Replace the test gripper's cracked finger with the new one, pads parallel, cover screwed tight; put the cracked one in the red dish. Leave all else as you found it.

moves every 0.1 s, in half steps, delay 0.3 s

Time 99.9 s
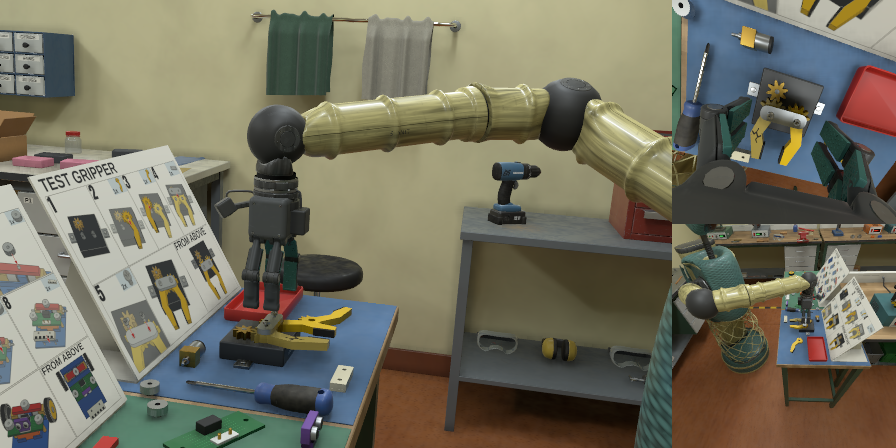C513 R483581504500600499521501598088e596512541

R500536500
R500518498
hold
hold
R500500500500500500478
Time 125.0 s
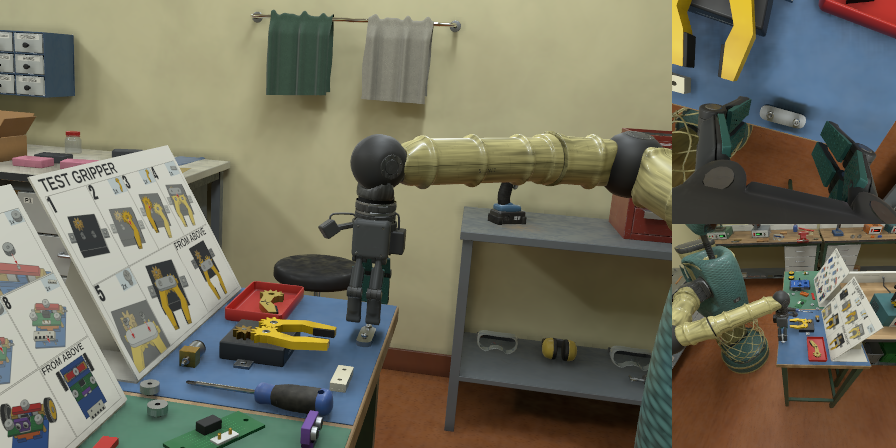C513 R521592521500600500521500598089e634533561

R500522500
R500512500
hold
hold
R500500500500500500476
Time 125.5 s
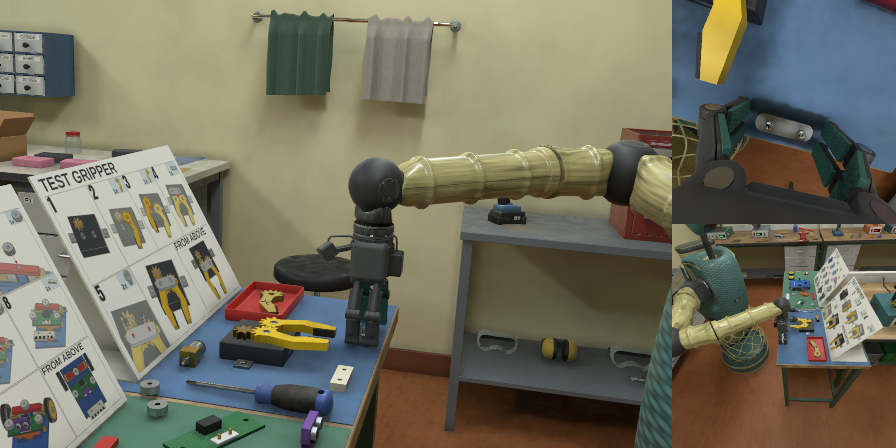C513 R521601521500600499521501598089e633537561

R500500500
hold
hold
hold
R500500500500500500494
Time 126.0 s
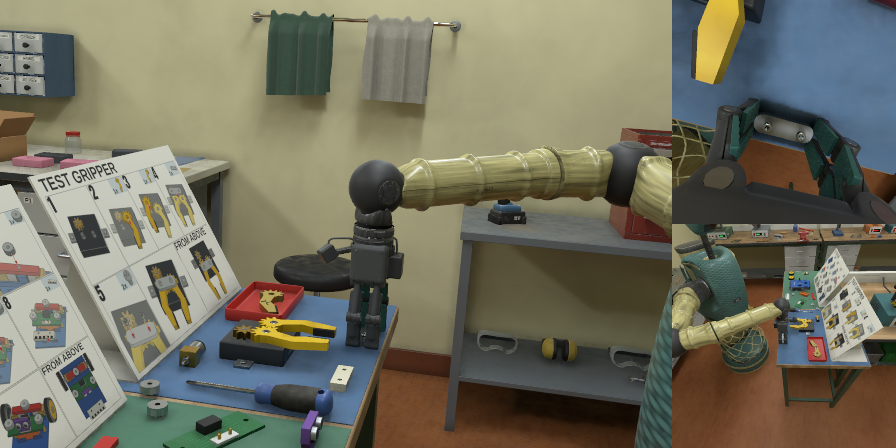C513 R521601521500600499521501598070e634537561

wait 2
R500472498
R496446498e498480496
R483430492e485472492
R467438484e465472488
R439460471
R418486461
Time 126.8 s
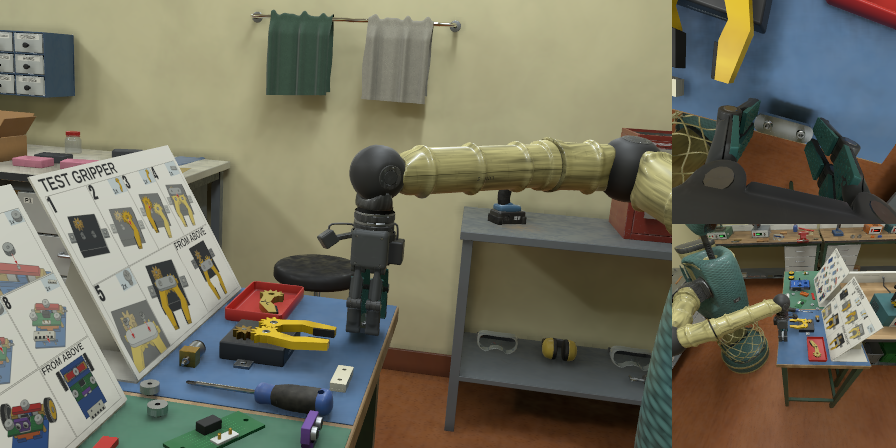C513 R521593521500600499521501598070e634535561

R408498456
R408500456e409500470
R412500458e409502466
R414502460e415502465
R433508469
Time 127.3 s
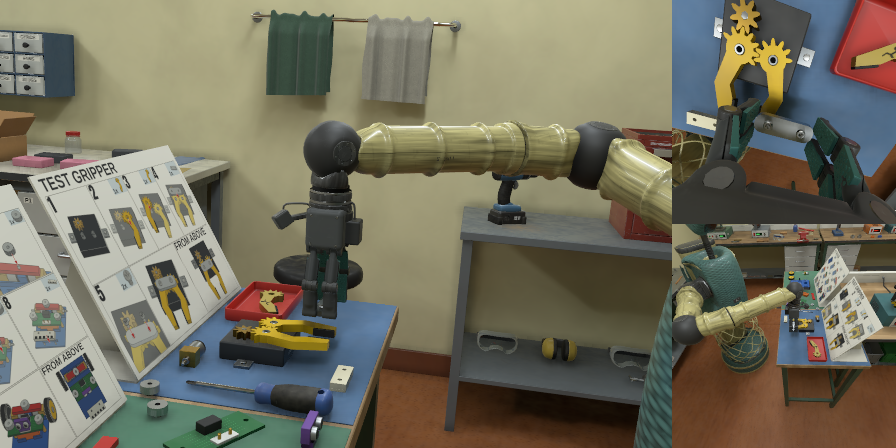C513 R501586512501600499521501598070e615529555

R458514479
R481512490
R492506495
hold
hold
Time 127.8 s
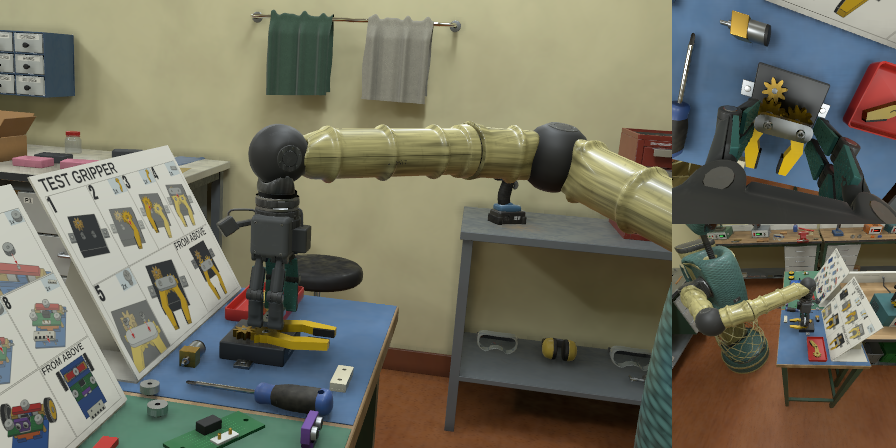C513 R484588504501600499521500598070e596530547

hold
R500506500500502500500
R498510500498502498500
R498510500
R500506500500500500500
R500504498
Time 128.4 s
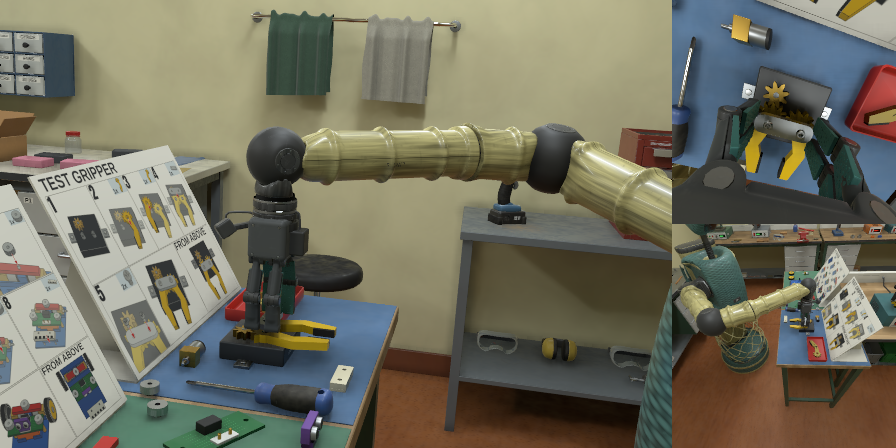C513 R483589504500600499522501598070e595531547

R500504498
R500504500
hold
hold
R500504500500500500518
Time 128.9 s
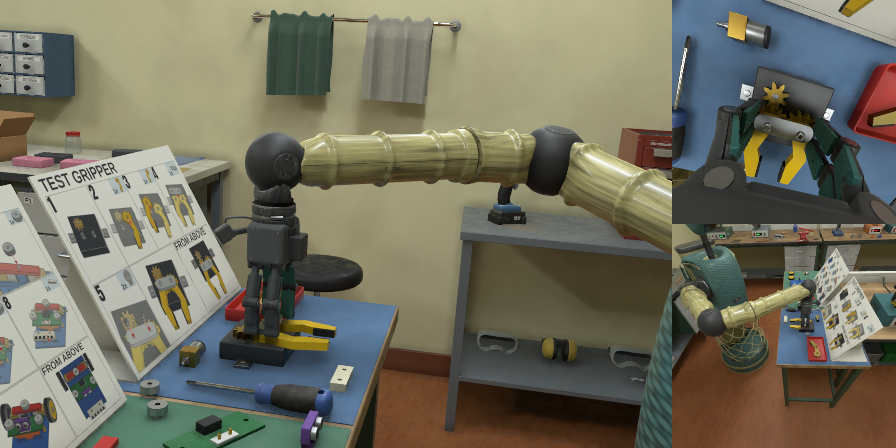C513 R483591504501600499522501598070e594532547

hold
hold
hold
hold
hold
R500474500
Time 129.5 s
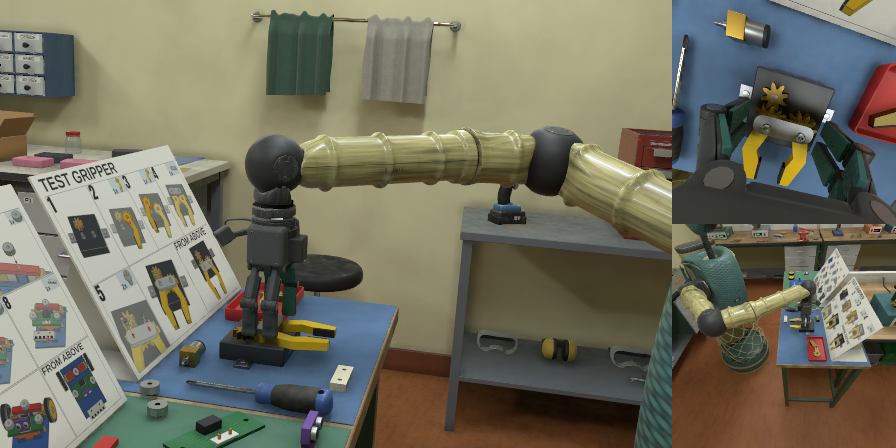C513 R483591504501600499522501598088e594532547

R500448498500500500497
R503430486501502506500
R507430475504502517493e524468503
R515446451510502533500e547474515
R521470432515504548492
R525480418516506556500
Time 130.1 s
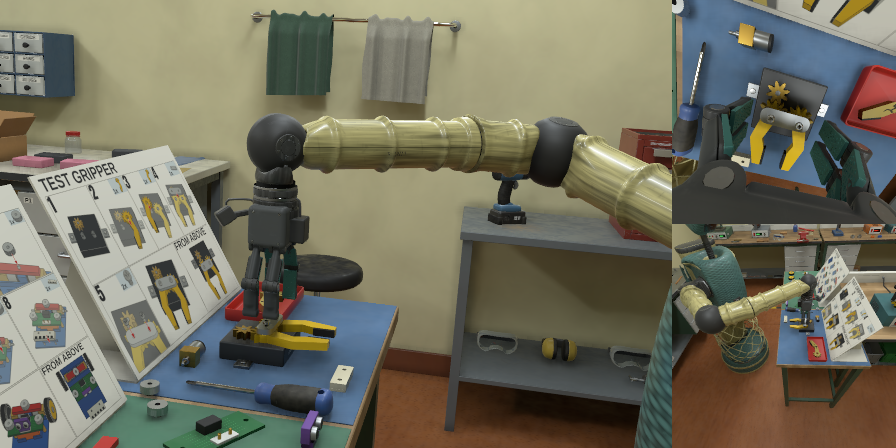C513 R483584503500600499522501597085e596527546

R527484416514504558493e549484515
R527488414514504558500e533490510
R530494413514504556493e510500503
R530510409514504552500e484508496
R528524412513504546497e462520494
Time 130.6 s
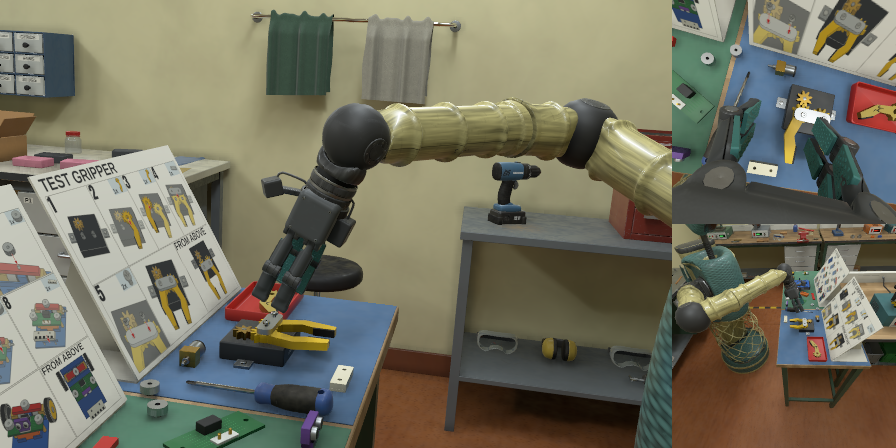C513 R488573487462592512526498596069e608520550

R521532432508502533500
R515530451504500521500
R509520475503500510500
R503508488
hold
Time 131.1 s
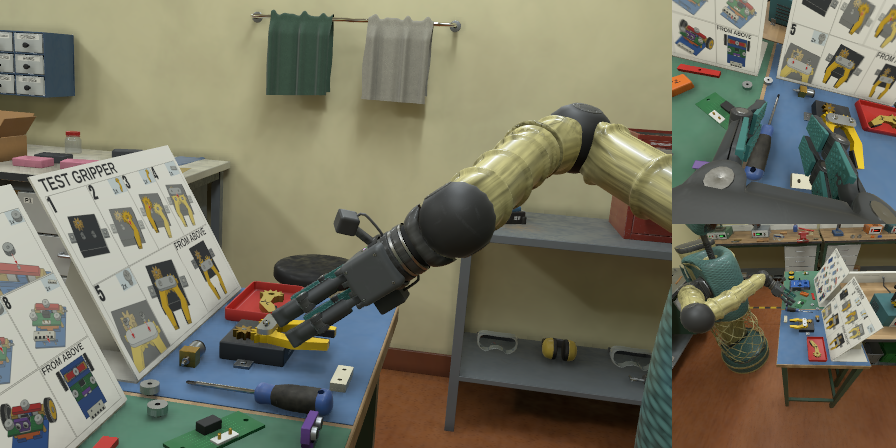C513 R496576463425561525531500595055e603523549

hold
hold
R494518499
R490538499500502500500
R486552498
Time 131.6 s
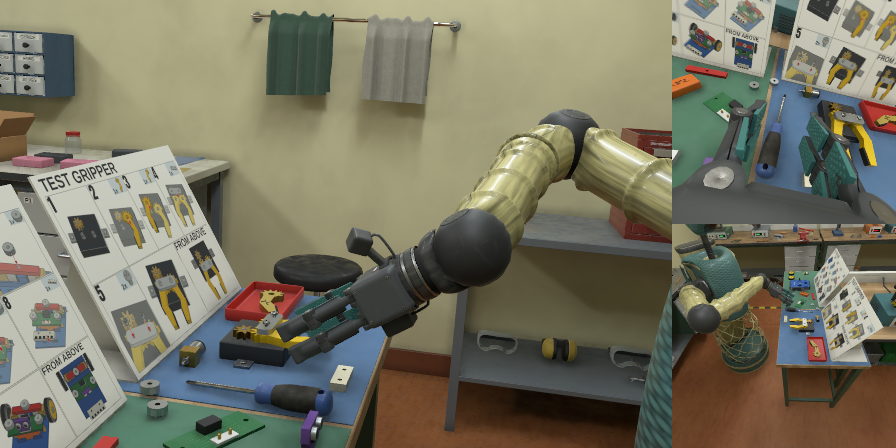C513 R498579459422557525531500595055e600525548

R486556498500504500500
R492550499
R496542500
R498534500
R500526498
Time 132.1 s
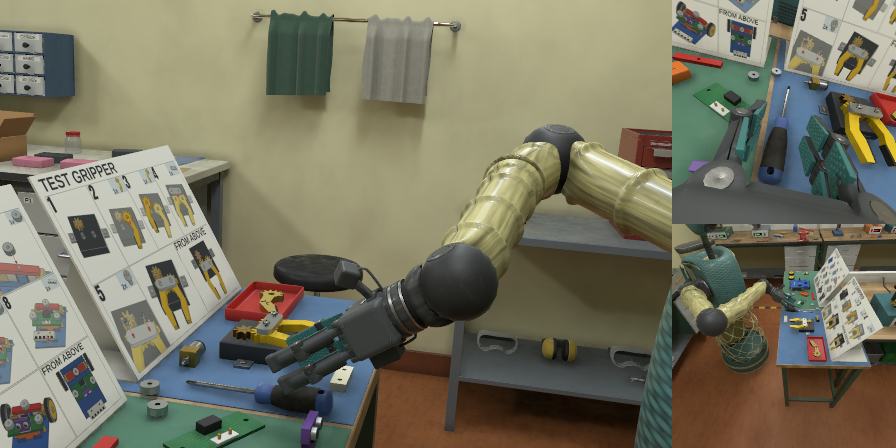C513 R495590459423557527533500594055e595531547

R500514498
hold
hold
R500500500500500498460
R500500500500500500460
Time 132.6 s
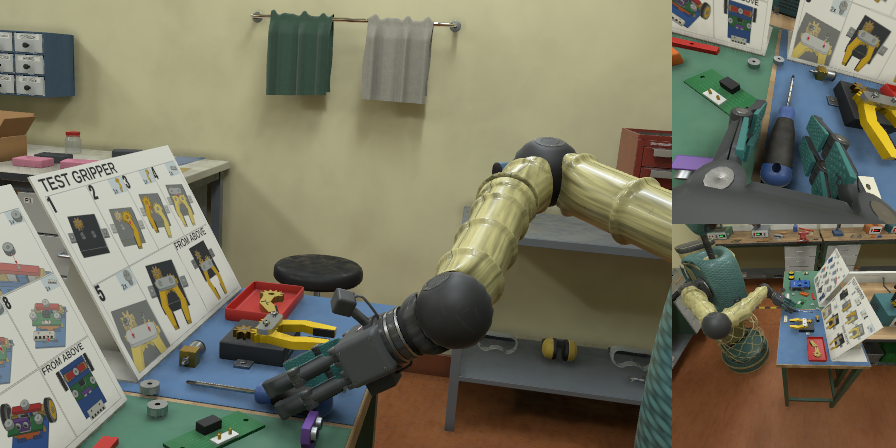C513 R494597459423557527533500594055e593537547

R500500500500500500460
R500500500498500500468
hold
hold
hold
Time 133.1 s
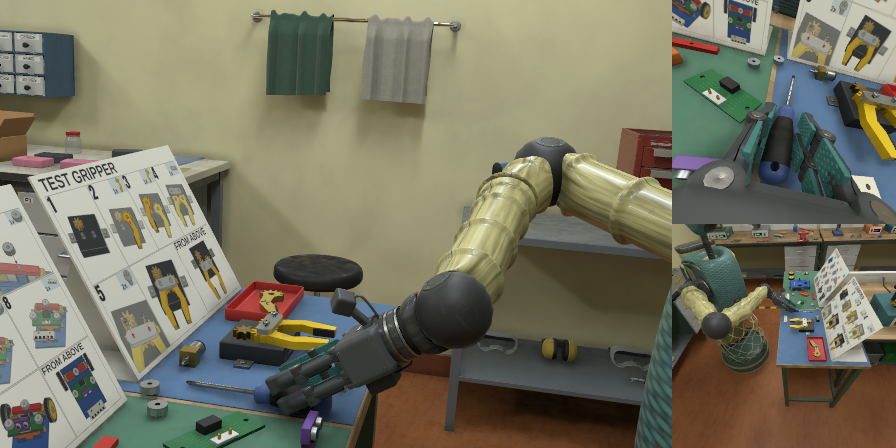C513 R494597459423557527533500594032e593537547

hold
R502472502500500498500
R503442506499500494500
R512418517496498483500
R521408530493496473500
R526402541490496467500e575426512
R525404547488496462500e571438510
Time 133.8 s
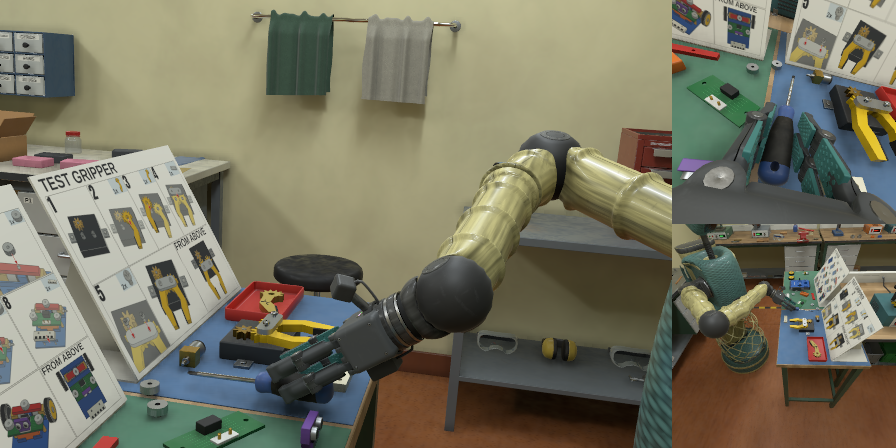C513 R495591460424559526533500594032e595532547

R524408555486496458500e562448505
R524412561487494454500e550458501
R526424571485494450500e538472502
R530438580486494448500e524484501
R531456584487492448500e510494501
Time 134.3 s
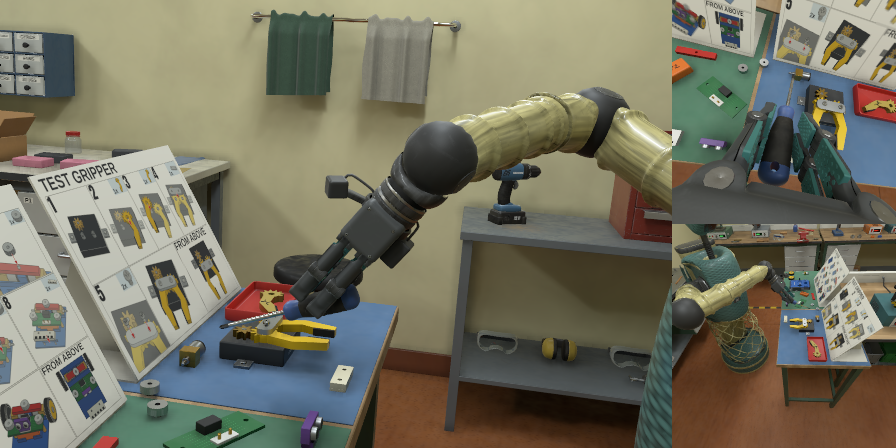C513 R500569469442579519530499595032e613514549

R528470579489492453500e496500500
R517482562492496461500
R511492543495498471500
R506496523498498484500
R501498510
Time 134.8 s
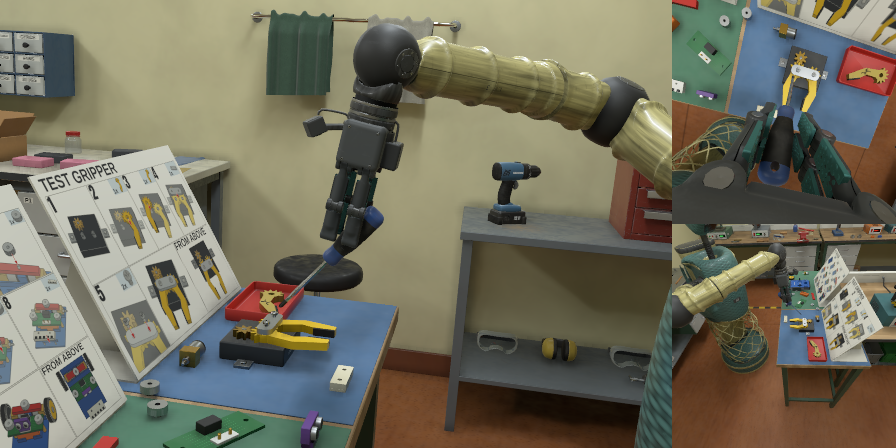C513 R509551491486599503522500597032e619511550

hold
hold
hold
R502524498
R502548498
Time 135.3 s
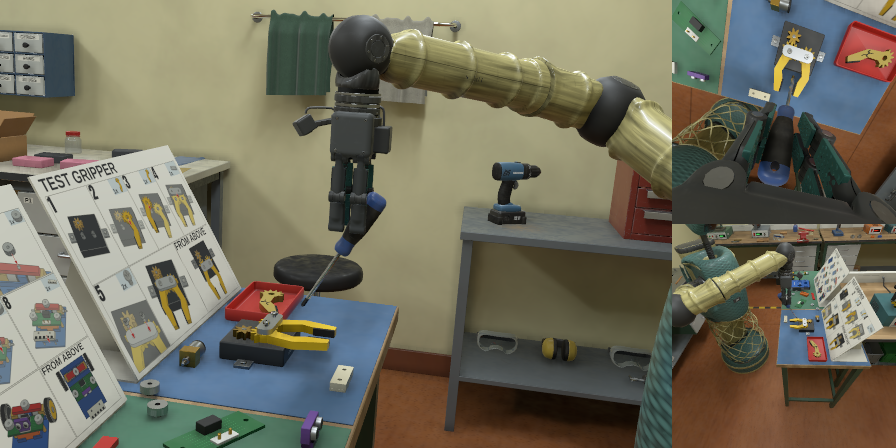C513 R511550498500600500521500598032e617510549

R502562500
R498560500
R484542502e485526504
R467518505
R461504506
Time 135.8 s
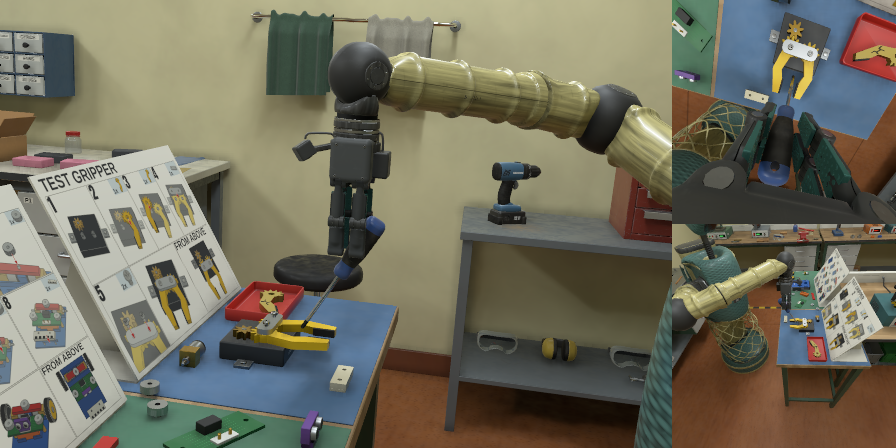C513 R511559498500600500521500598032e617514551

R459494508
R459490508
R461488508
R461488506
R461490506
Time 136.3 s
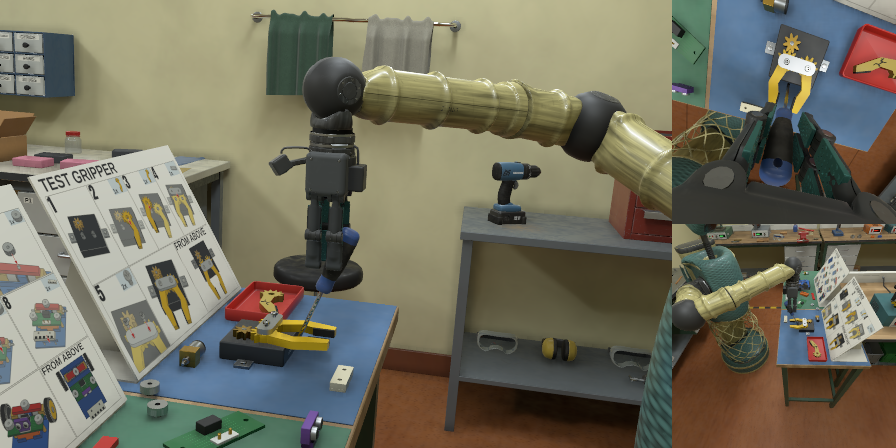C513 R503564499501600500521500598032e610517550

R463494508
R469496507502500504500
R479498504
hold
R496500502
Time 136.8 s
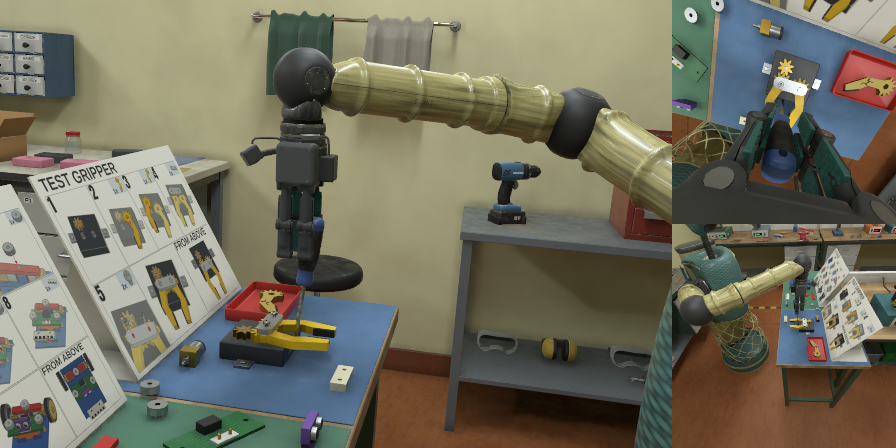C513 R492561501501600499521500598031e602516546

hold
hold
hold
R504480498502500500500e500496498
R508458499500496498500
R504436500500474498500
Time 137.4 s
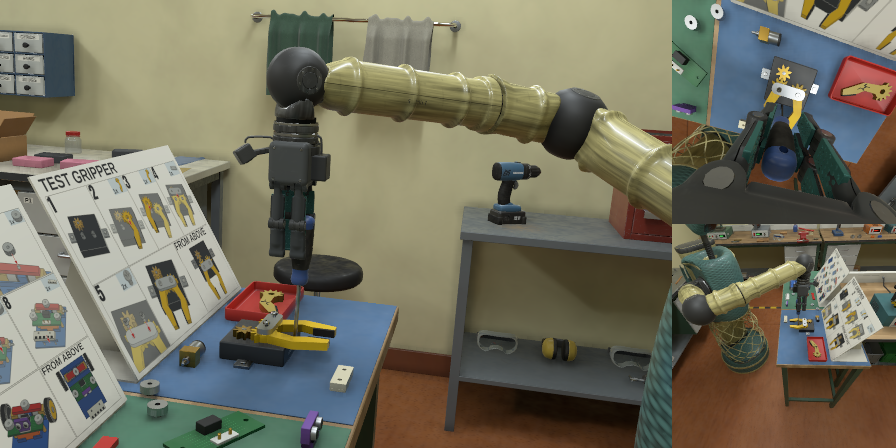C513 R490561502501600499521500598031e600516545

R492428503500448498500
R475450509500426498500
R464478520500414498500e463518488
R465500522502406500500e464530494
R472506519502402500500
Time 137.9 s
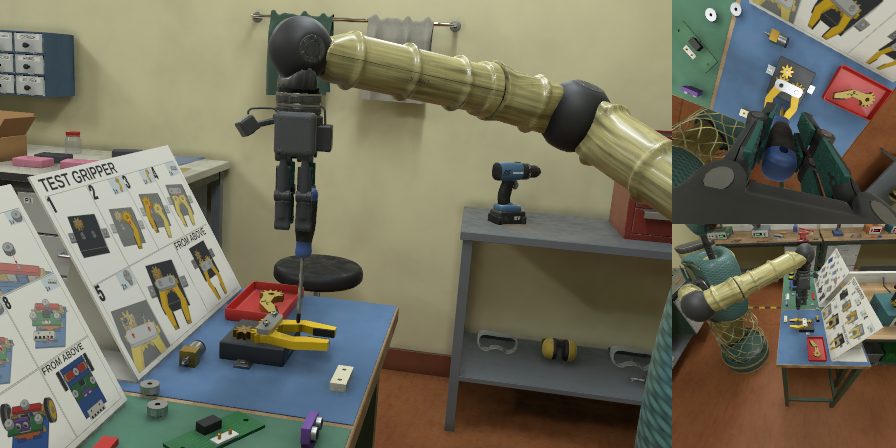C513 R490549502501600500501500600031e600512543

R487506509502400500500
R500502498502398500500
R509502495502404500500e510490503
R510498497500416498500e521456494
R508496499500432498500e517466496
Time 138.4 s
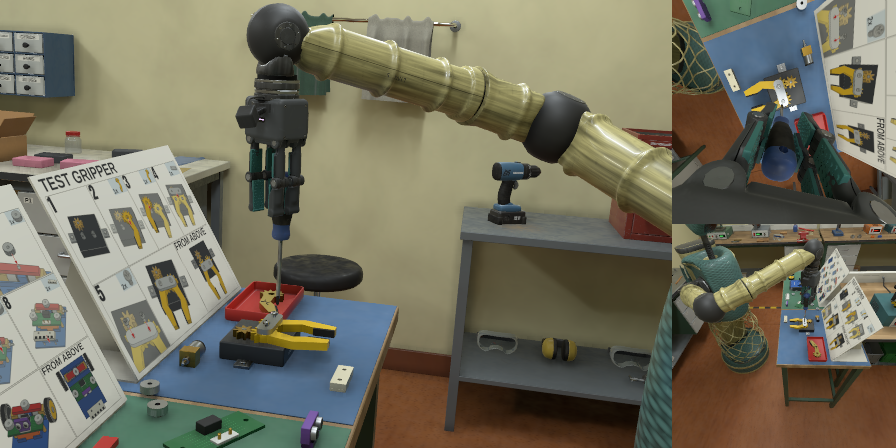C513 R483547507501600502424500565031e593518541

R506498499500444500500e512482499
R506502503500458500500e514476498
R506498503500472500500
R502496498500484500500e500488496
R500500500500492498500
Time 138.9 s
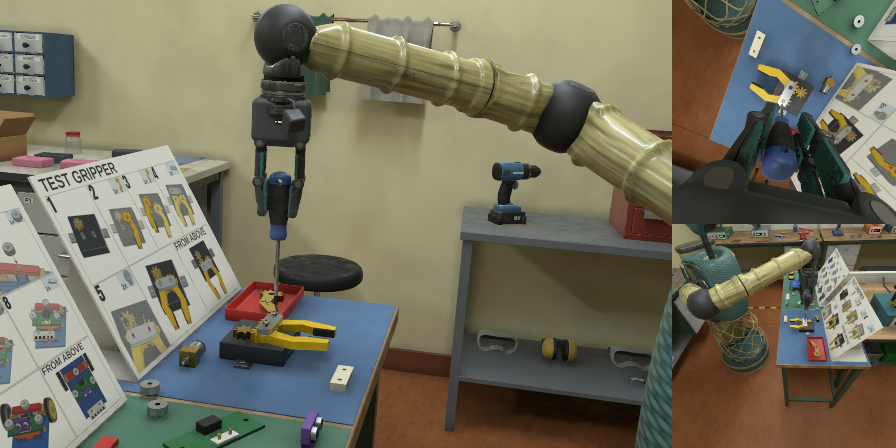C513 R485548506499600503400500497031e596513541

hold
hold
hold
hold
hold
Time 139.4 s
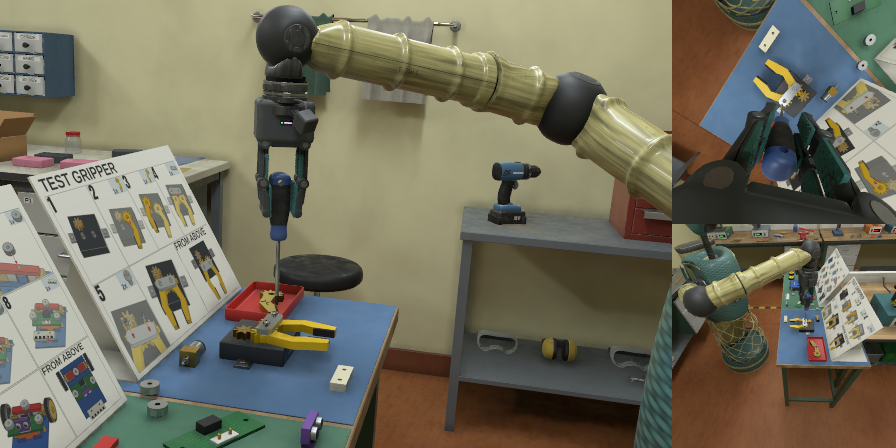C513 R485548507500600503402500482031e598510541

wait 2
R501504494500500502500
R503508492499498506500
R501508492
R498508496
R498508496
R500508498
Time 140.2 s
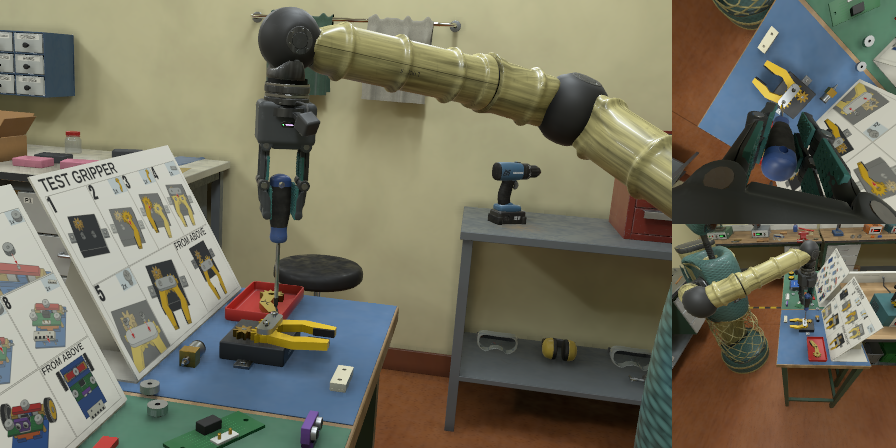C513 R486548506498600503402498481031e599510542

R500508500
R498512502500504500500
R496510500500516500500
R494510499500532500500
R494510499500548500500
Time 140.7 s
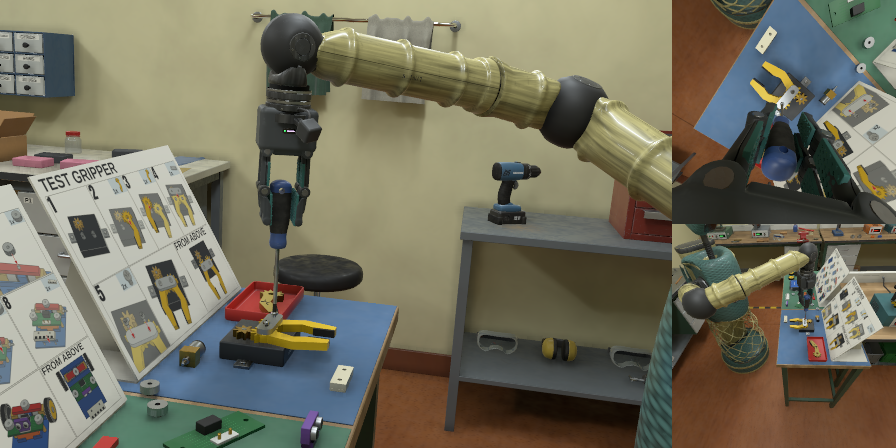C513 R486550505497600502402498481031e599511542

R492510501500562500500
R490510501500582500500
R488512503500600500500
R487512507500608500500
R489512509500608500500e494480485
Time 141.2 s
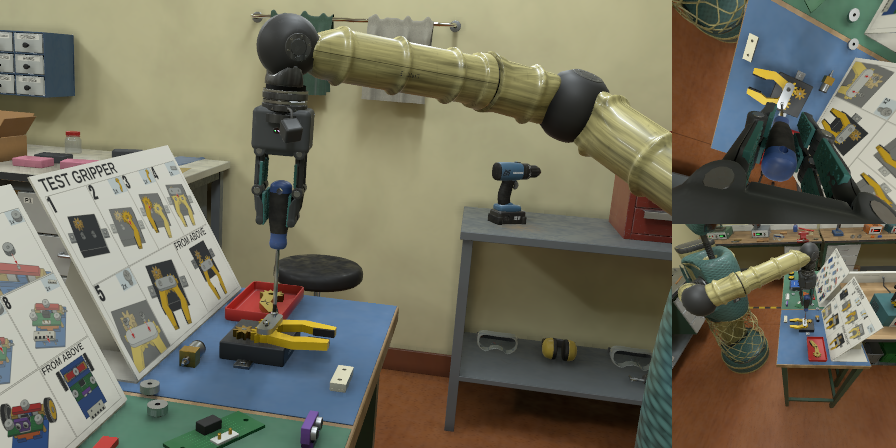C513 R484550505498600503401498516031e598508540

R491510511500610500500
R493510511500610500500
R497510512500610500500
R499510512502610500500
R500510514500608500500
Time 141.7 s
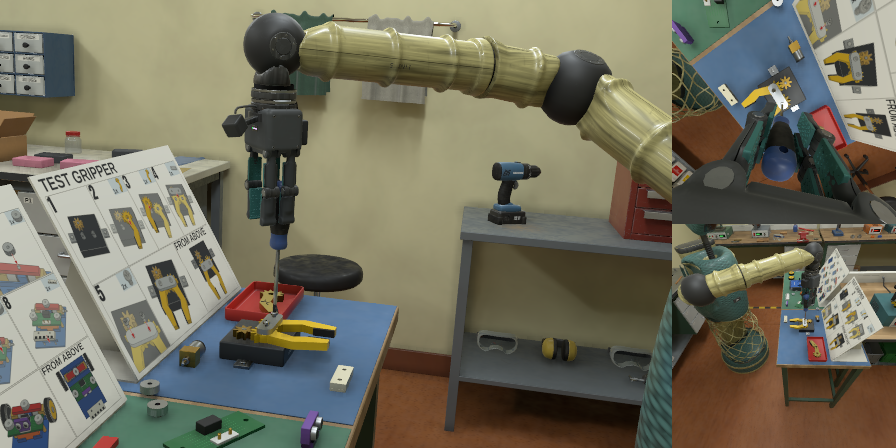C513 R481550507501600503458498591031e596501535

R503510512500608500500
R507510511502610500500
R509510509502610498500
R509510509500610498500
R511510507500610498500
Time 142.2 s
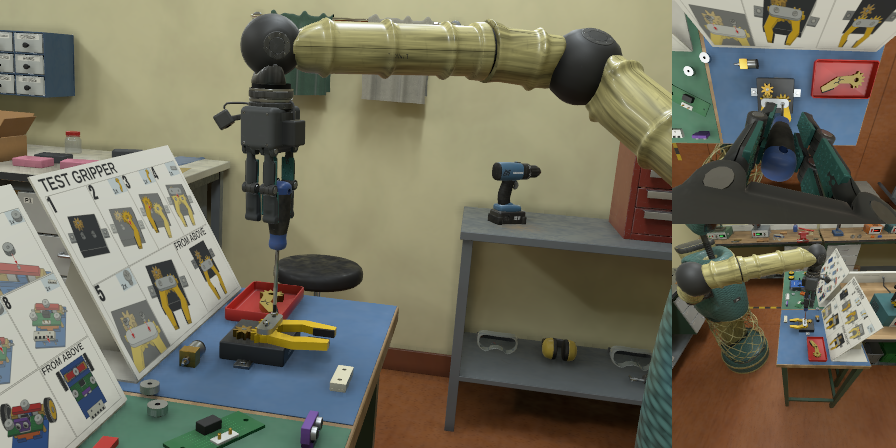C513 R481551510503600500546499589031e597492531

R512510503502608498500
R512510499502608498500
R512510499502610496500
R512510497500606496500
R511510495502586496500e505466468
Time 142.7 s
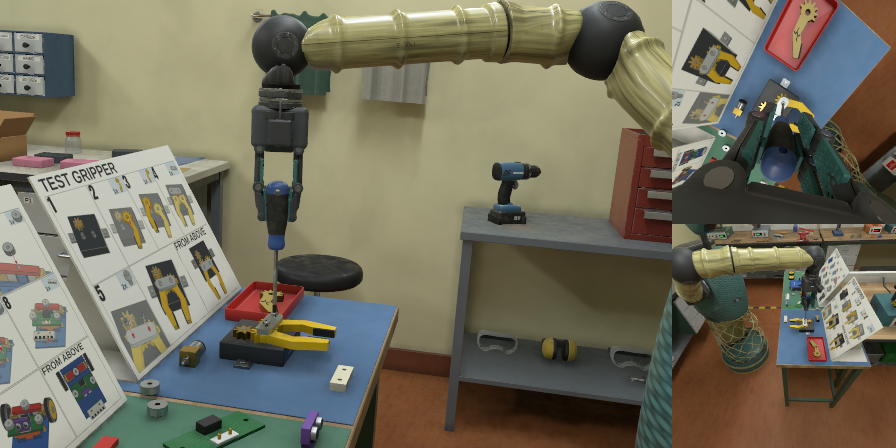C513 R484551512501600496600499507031e602482526

R508508497500562496500e501476476
R504508498500536496500e496488483
Re493496491
hold
hold
